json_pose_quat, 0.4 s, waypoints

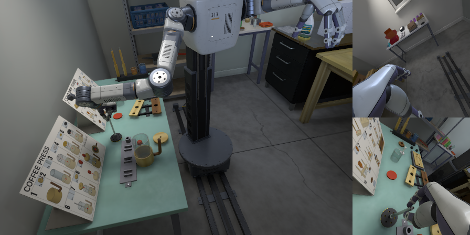R 114 -656 153, 0 0 -100, -73 68 0, 2, tips 17 35 125, 18 59 125, 7 45 62, -10 43 56, -22 42 51. L 610 -13 544, 0 0 -100, -100 0 0, 96, tips 15 12 123, 21 -106 124, 4 -106 125, -13 -107 122, -28 -104 102. Base. Camera 1015 -647 776, -72 29 -63, 43 90 -8
{"right": {"position": [0.114, -0.656, 0.153], "rotation": [0.000, 0.398, -0.917, 0.001], "gripper": 0.002, "thumb": [0.017, 0.035, 0.125], "index": [0.018, 0.059, 0.125], "middle": [0.007, 0.045, 0.062], "ring": [-0.010, 0.043, 0.056], "little": [-0.022, 0.042, 0.051]}, "left": {"position": [0.610, -0.013, 0.544], "rotation": [0.000, -0.707, 0.707, 0.000], "gripper": 0.096, "thumb": [0.015, 0.012, 0.123], "index": [0.021, -0.106, 0.124], "middle": [0.004, -0.106, 0.125], "ring": [-0.013, -0.107, 0.122], "little": [-0.028, -0.104, 0.102]}, "base": [0.000, 0.000, 0.000]}

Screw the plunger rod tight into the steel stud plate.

{"right": {"position": [0.115, -0.656, 0.154], "rotation": [-0.003, 0.745, -0.667, 0.001], "gripper": 0.009, "thumb": [0.015, 0.031, 0.125], "index": [0.015, 0.063, 0.125], "middle": [0.006, 0.044, 0.073], "ring": [-0.010, 0.041, 0.062], "little": [-0.022, 0.039, 0.056]}}
